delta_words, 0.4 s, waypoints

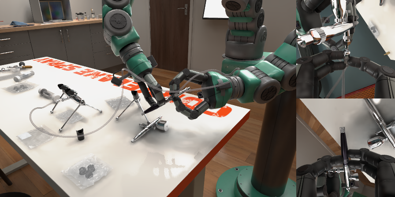R 27 249 516, 47 79 -40, -12 51 85, 6, tips 0 -12 128, 12 10 129, -12 11 130. L 48 201 476, -96 -1 -26, 14 82 -55, 3, tips 0 12 128, 12 -10 130, -12 -6 130. Camera 345, -1 40 92, 100 3 0

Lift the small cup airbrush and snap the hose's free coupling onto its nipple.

R up 1 close 5t500518488i500484491m500485491 L away 2 close 3t500484490i500516490m500514490
